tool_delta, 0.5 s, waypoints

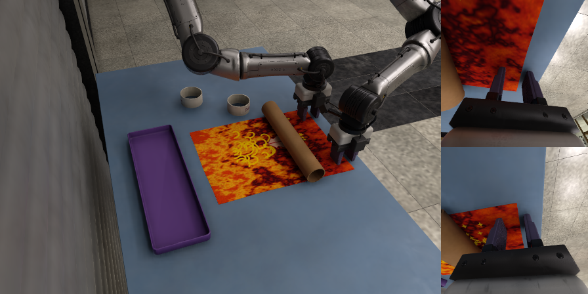R 271 692 894, 0 100 0, 95 0 31, 34. L 332 690 705, 0 100 0, 95 0 32, 34. Camera 706, 0 68 73, 100 0 0

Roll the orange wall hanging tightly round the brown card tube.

R500500504499500499500 L500500501500500501500
